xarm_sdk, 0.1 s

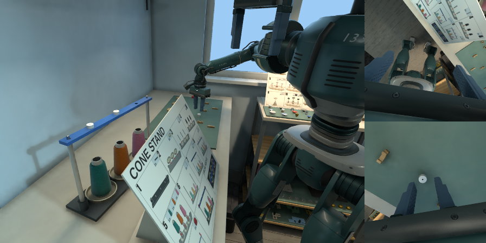R 153 -575 879, -1 -2 -100, 33 -94 1, 34. L 352 -9 1257, 0 0 -100, 0 -100 0, 110. Base. Camera 689 363 1295, -38 -82 -42, -91 41 3
right.set_servo_cartesian([152.6, -575.0, 878.9, 179.4, 1.0, 19.2])
right.set_gripper_position(263)
left.set_servo_cartesian([352.0, -8.8, 1257.2, 180.0, 0.0, 0.0])
left.set_gripper_position(850)
base.move(0.0, 0.0, 0.0)

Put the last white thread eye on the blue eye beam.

right.set_servo_cartesian([151.3, -570.2, 862.9, 179.4, 1.0, 19.2])
base.move(-0.1, 0.0, 0.0)
